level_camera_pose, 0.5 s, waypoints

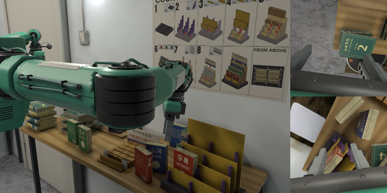R 71 310 741, -13 99 -1, 1 1 100, 50. L -637 187 1415, 1 100 1, 73 0 -69, 110. Base. Camera 1283, 0 24 97, 100 1 0
R518577435487599499501501600050 L341547604501600501573500431110 B500500500

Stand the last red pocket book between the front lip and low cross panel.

R504580442495600503563501577050
